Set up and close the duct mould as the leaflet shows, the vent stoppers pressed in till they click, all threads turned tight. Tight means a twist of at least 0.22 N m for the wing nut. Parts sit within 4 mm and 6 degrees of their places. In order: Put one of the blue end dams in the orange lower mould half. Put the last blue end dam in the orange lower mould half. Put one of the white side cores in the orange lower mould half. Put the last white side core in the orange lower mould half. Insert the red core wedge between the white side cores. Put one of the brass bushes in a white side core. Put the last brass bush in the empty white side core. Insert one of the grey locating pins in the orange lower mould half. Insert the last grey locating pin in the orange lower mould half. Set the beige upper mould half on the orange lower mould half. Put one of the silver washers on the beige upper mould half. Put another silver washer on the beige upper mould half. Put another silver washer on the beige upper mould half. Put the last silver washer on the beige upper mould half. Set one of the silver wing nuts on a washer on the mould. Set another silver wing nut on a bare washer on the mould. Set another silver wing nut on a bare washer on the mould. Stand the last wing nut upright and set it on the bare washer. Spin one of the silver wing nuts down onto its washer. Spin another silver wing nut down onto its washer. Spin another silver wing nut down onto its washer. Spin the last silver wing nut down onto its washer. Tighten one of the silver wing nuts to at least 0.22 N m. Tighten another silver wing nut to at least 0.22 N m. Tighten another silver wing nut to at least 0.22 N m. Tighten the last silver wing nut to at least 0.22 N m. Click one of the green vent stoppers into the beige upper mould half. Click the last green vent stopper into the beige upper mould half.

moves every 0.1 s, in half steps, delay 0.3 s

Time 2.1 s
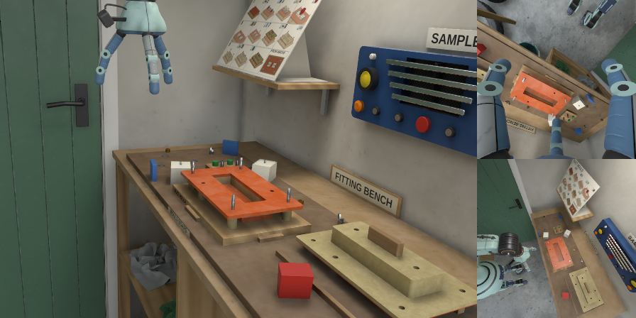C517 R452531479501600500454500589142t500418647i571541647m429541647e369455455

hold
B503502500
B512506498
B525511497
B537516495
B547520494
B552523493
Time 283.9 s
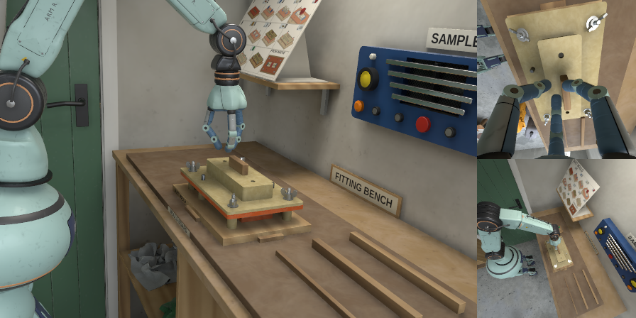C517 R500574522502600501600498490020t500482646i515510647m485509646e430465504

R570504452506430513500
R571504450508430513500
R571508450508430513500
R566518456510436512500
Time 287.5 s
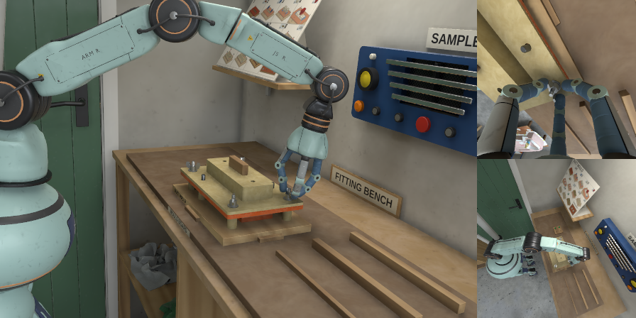C517 R535591497479598500571515431022t500478648i515509647m490514646e467501496

Rt500513495m486487501
Rm484486502
Rt500515494
R506502501498500500500m483485502
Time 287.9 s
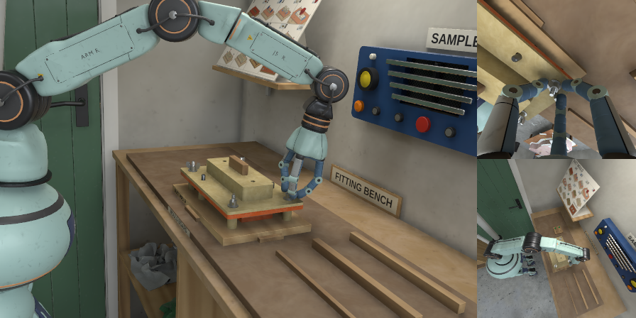C517 R535591496479598501556512418022t500478648i515509647m491515645e467501495

R506502503502482498500t500516493m482484501
R505502505508460499500t500517493m481484501
R503502507512440500500m482484501
R499500506514430500500t500517493
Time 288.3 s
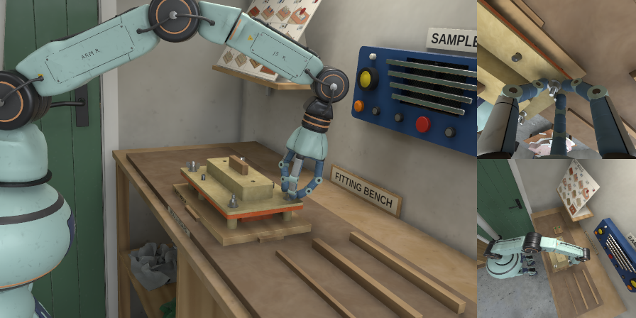C517 R535591496479598500561513422022t500478648i515509647m489514646e467501495

R497488506516432501500t500516493m486484500
R492472501514446500500
R476446486507484493500m491486498
R453434474502524488500t500509495m495486498
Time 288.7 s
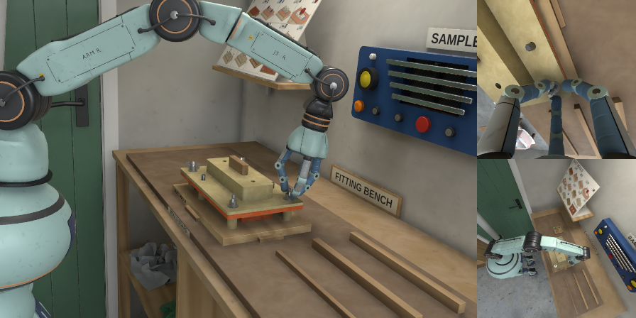C517 R535590498479598500590519461022t500484647i515509647m480510648e466500496

R429456464501554484500t500492504m504498499
R415490458501568482500t500487506m511509500
R412506454505574483500m511511500
R410508453509576483500t500494502m507507500
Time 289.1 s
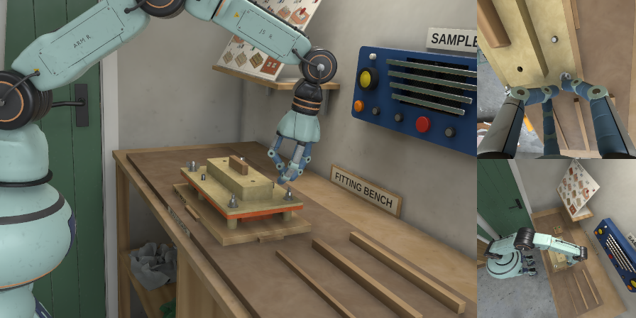C517 R526580494488599504587513452018t500494642i515509647m473497647e454483493

R412508456512572486500m504504500
R421510461512564488500
R444514471509546493500
R466518483507526497500
